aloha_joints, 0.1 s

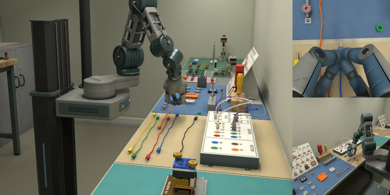R joints -52 89 16 139 -34 40 28, 397 146 75, 2 53 -85, 69 -62 -37, 0, tips 0 -6 157, 11 0 158, 0 9 152, -12 0 153. Torso joints 556. Base. Camera 618 -1551 525, -21 95 -24, 98 22 1
[-0.904, 1.561, 0.277, 2.419, -0.601, 0.701, 0.488, 0.00, 0.000, -0.006, 0.157, 0.011, 0.000, 0.158, 0.000, 0.009, 0.152, -0.012, 0.000, 0.153, 0.556, 0.000, 0.000, 0.000]

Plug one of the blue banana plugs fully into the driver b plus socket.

[-0.904, 1.560, 0.278, 2.418, -0.601, 0.701, 0.488, 0.00, 0.000, -0.005, 0.157, 0.006, 0.000, 0.158, 0.000, 0.015, 0.158, -0.015, 0.000, 0.157, 0.556, 0.000, 0.000, 0.000]
